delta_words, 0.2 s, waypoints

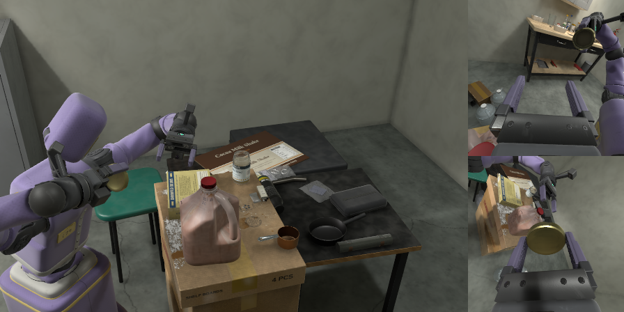R -251 601 857, 47 31 83, 59 -81 -3, 61. L -142 659 1027, -6 4 -100, -99 -16 5, 68. Camera 1622, 0 53 84, 100 -1 0

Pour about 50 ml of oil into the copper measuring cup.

R left 10 down 3 near 9 tipnear 1 cw 5 tipleft 13 close 10 L right 26 down 28 away 52 tipaway 2 ccw 10 tipright 1
